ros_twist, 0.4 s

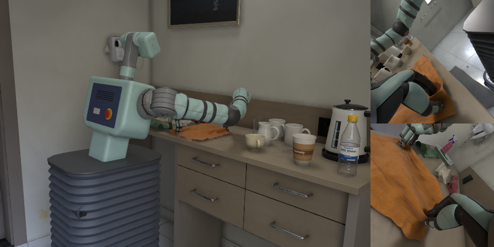R 641 -116 869, 7 -1 -100, 7 100 0, 0, tips 12 36 105, 20 43 106, 4 41 106. L 425 57 852, 0 0 -100, -4 100 0, 22, tips 13 -23 104, 17 -59 105, 3 -55 105. Base. Camera -782 -1291 1259, 68 71 -20, 73 -69 2

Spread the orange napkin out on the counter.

right_twist: {linear: {x: 0.000, y: 0.000, z: 0.000}, angular: {x: 0.00, y: 0.00, z: 0.00}}
right_gripper: {position: 0.000}
right_thumb: {thumb_x: 0.000, thumb_y: 0.000, thumb_z: 0.000}
right_index: {index_x: 0.000, index_y: 0.000, index_z: 0.000}
right_middle: {middle_x: 0.000, middle_y: 0.000, middle_z: 0.000}
left_twist: {linear: {x: -0.003, y: 0.010, z: -0.002}, angular: {x: 0.00, y: 0.00, z: 0.00}}
left_gripper: {position: 0.022}
left_thumb: {thumb_x: 0.000, thumb_y: 0.000, thumb_z: 0.000}
left_index: {index_x: 0.000, index_y: 0.000, index_z: 0.000}
left_middle: {middle_x: 0.000, middle_y: 0.000, middle_z: 0.000}
cmd_vel: {linear: {x: 0.000, y: 0.000}, angular: {z: 0.000}}
